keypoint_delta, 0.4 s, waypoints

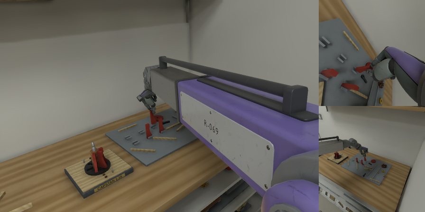R -60 398 945, 27 94 21, -61 0 79, 0, tips 16 42 122, 17 59 122, 6 36 82, -8 29 69, -16 30 60. Base. Camera 498, -3 37 93, 100 7 0

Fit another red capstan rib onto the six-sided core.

R498497498500500501500501500t505533480i505469486m501499494r500500496l500501498
